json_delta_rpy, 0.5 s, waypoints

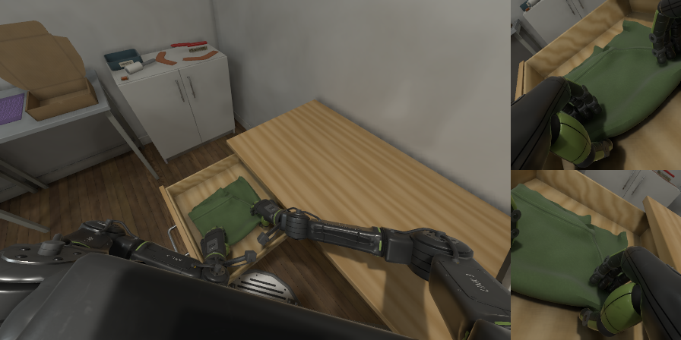R 359 68 706, -1 24 -97, 72 68 16, 36, tips 15 21 124, 21 73 125, 4 72 126, -12 73 122, -28 75 109. L 247 163 710, 22 -4 -97, -79 -59 -15, 37, tips 15 -21 124, 21 -73 125, 4 -72 125, -12 -73 122, -28 -75 110. Base. Head 13 53. Camera 94 17 1374, 59 13 -80, 22 -98 0

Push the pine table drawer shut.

{"right": {"position": {"x": -5.0, "y": -4.7, "z": 1.2}, "rotation": {"roll": -1.6, "pitch": 1.3, "yaw": 0.3}, "grip": 0.55, "thumb": {"thumb_x": -0.1, "thumb_y": -8.3, "thumb_z": 0.0}, "index": {"index_x": 0.0, "index_y": 7.7, "index_z": 0.0}, "middle": {"middle_x": 0.0, "middle_y": 8.5, "middle_z": -0.1}, "ring": {"ring_x": -0.2, "ring_y": 8.3, "ring_z": 0.0}, "little": {"little_x": 0.0, "little_y": 7.9, "little_z": 0.0}}, "left": {"position": {"x": -5.2, "y": -4.5, "z": 1.1}, "rotation": {"roll": -1.5, "pitch": 1.6, "yaw": 0.1}, "grip": 0.54, "thumb": {"thumb_x": -0.1, "thumb_y": 7.7, "thumb_z": 0.0}, "index": {"index_x": 0.1, "index_y": -7.6, "index_z": 0.0}, "middle": {"middle_x": 0.0, "middle_y": -8.8, "middle_z": 0.0}, "ring": {"ring_x": 0.0, "ring_y": -8.6, "ring_z": 0.0}, "little": {"little_x": 0.3, "little_y": -8.9, "little_z": -1.0}}}
